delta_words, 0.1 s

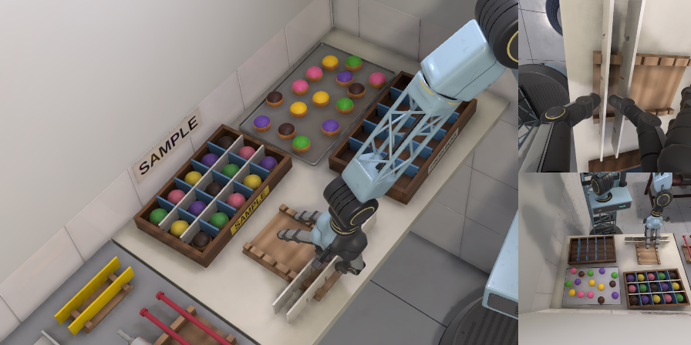R -15 1453 924, -16 98 14, -75 -21 62, 12, tips 0 -19 176, 30 124 157, 0 17 178, -30 125 156. Base. Camera 1508, -10 77 63, 99 13 0

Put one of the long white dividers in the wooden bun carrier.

R right 0 open 1t500500500i500500501m500501500r500500500
